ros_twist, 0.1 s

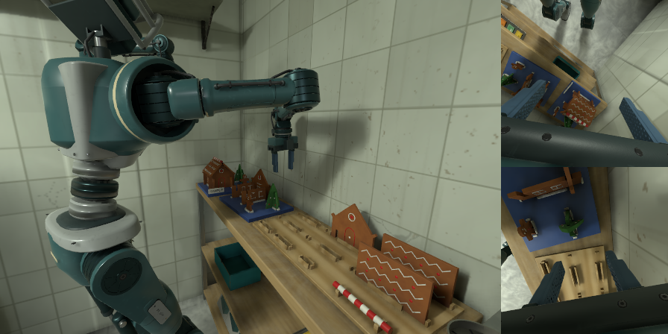R 528 -254 192, 5 -1 -100, 92 -39 6, 62. L 308 159 446, 0 0 -100, 0 100 0, 110. Base. Camera -226 -685 385, 77 60 -22, 62 -79 0

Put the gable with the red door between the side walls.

right_twist: {linear: {x: -0.094, y: -0.208, z: -0.004}, angular: {x: 0.04, y: -0.10, z: -0.04}}
right_gripper: {position: 0.062}
left_twist: {linear: {x: 0.000, y: 0.000, z: 0.000}, angular: {x: 0.00, y: 0.00, z: 0.00}}
left_gripper: {position: 0.110}
cmd_vel: {linear: {x: 0.000, y: 0.000}, angular: {z: 0.00}}
